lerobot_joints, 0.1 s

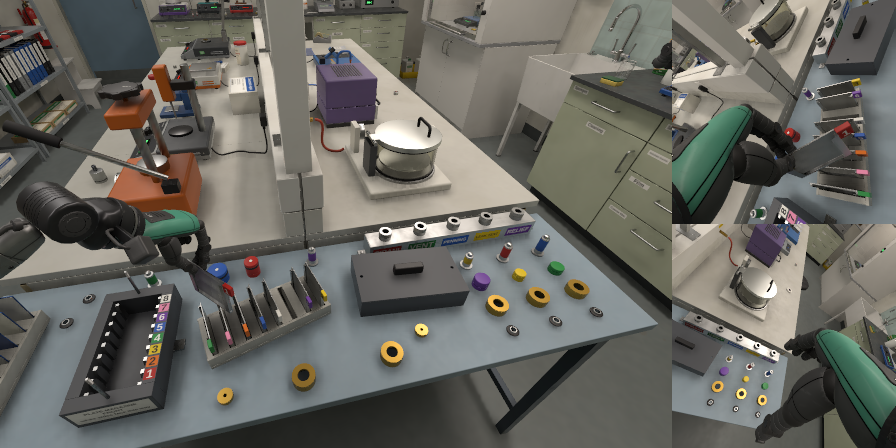R joints 68 71 -20 100 76 -105 17, 428 -413 548, 0 0 -100, 100 0 0, 96, tips 15 -12 123, 21 106 124, 4 106 125, -13 107 122, -28 104 102. L joints 21 58 -24 117 60 -64 4, 460 226 234, 4 -1 -100, -85 53 -4, 0, tips 15 -41 124, 24 -53 125, 7 -54 124, -10 -42 57, -22 -42 51. Torso joints 440. Base. Head -2 41. Camera 85 -2 648, 75 -3 -66, -4 -100 0
{"right_j1.pos": 68.4, "right_j2.pos": 70.7, "right_j3.pos": -20.0, "right_j4.pos": 99.9, "right_j5.pos": 75.6, "right_j6.pos": -104.9, "right_j7.pos": 16.5, "right_grip.pos": 100, "right_thumb_x.pos": 15.0, "right_thumb_y.pos": -12.0, "right_thumb_z.pos": 123.1, "right_index_x.pos": 21.1, "right_index_y.pos": 105.6, "right_index_z.pos": 124.2, "right_middle_x.pos": 4.0, "right_middle_y.pos": 106.3, "right_middle_z.pos": 125.3, "right_ring_x.pos": -12.5, "right_ring_y.pos": 106.7, "right_ring_z.pos": 121.6, "right_little_x.pos": -28.1, "right_little_y.pos": 104.4, "right_little_z.pos": 102.2, "left_j1.pos": 21.3, "left_j2.pos": 57.8, "left_j3.pos": -23.6, "left_j4.pos": 116.5, "left_j5.pos": 59.8, "left_j6.pos": -64.5, "left_j7.pos": 3.6, "left_grip.pos": 0, "left_thumb_x.pos": 15.1, "left_thumb_y.pos": -41.4, "left_thumb_z.pos": 123.7, "left_index_x.pos": 23.5, "left_index_y.pos": -52.9, "left_index_z.pos": 125.0, "left_middle_x.pos": 7.1, "left_middle_y.pos": -53.6, "left_middle_z.pos": 124.3, "left_ring_x.pos": -9.7, "left_ring_y.pos": -41.7, "left_ring_z.pos": 56.7, "left_little_x.pos": -21.8, "left_little_y.pos": -41.5, "left_little_z.pos": 51.5, "t1.pos": 440.0, "forward.pos": 0.0, "left.pos": 0.0, "turn_left.pos": 0.0, "pan.pos": -2.1, "tilt.pos": 41.0}

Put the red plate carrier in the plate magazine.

{"right_j1.pos": 68.4, "right_j2.pos": 70.6, "right_j3.pos": -20.1, "right_j4.pos": 99.7, "right_j5.pos": 75.5, "right_j6.pos": -104.8, "right_j7.pos": 16.4, "right_grip.pos": 100, "right_thumb_x.pos": 14.9, "right_thumb_y.pos": -12.0, "right_thumb_z.pos": 123.1, "right_index_x.pos": 21.1, "right_index_y.pos": 105.6, "right_index_z.pos": 124.2, "right_middle_x.pos": 3.9, "right_middle_y.pos": 106.3, "right_middle_z.pos": 125.3, "right_ring_x.pos": -12.6, "right_ring_y.pos": 106.7, "right_ring_z.pos": 121.6, "right_little_x.pos": -28.1, "right_little_y.pos": 104.3, "right_little_z.pos": 102.2, "left_j1.pos": 10.4, "left_j2.pos": 66.8, "left_j3.pos": -16.3, "left_j4.pos": 121.9, "left_j5.pos": 58.9, "left_j6.pos": -59.5, "left_j7.pos": 12.5, "left_grip.pos": 0, "left_thumb_x.pos": 17.1, "left_thumb_y.pos": -59.1, "left_thumb_z.pos": 116.6, "left_index_x.pos": 21.6, "left_index_y.pos": -43.2, "left_index_z.pos": 121.1, "left_middle_x.pos": 6.0, "left_middle_y.pos": -46.0, "left_middle_z.pos": 120.4, "left_ring_x.pos": -10.7, "left_ring_y.pos": -42.6, "left_ring_z.pos": 55.7, "left_little_x.pos": -21.4, "left_little_y.pos": -41.2, "left_little_z.pos": 51.7, "t1.pos": 440.1, "forward.pos": 0.0, "left.pos": 0.0, "turn_left.pos": 0.0, "pan.pos": -2.1, "tilt.pos": 41.0}
